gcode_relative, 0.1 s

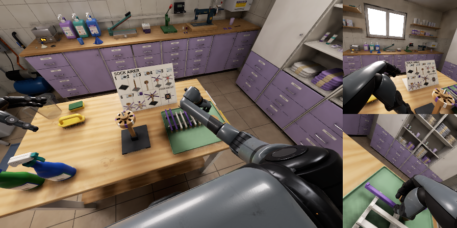R 553 -404 74, -1 1 -100, -7 -100 -1, 16, tips 17 31 124, 25 63 124, 6 63 125, -13 41 66. L 538 333 378, 7 -69 -72, -99 7 -16, 96, tips 17 13 122, 29 -106 123, 6 -107 125, -18 -107 121. Base. Head -20 52. Camera 121 -26 716, 58 -21 -78, -34 -94 0

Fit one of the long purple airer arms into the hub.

T1 G91 G1 X-0.5 Y-0.2 Z-4.9 A0.0 B0.0 C0.0 S15.7
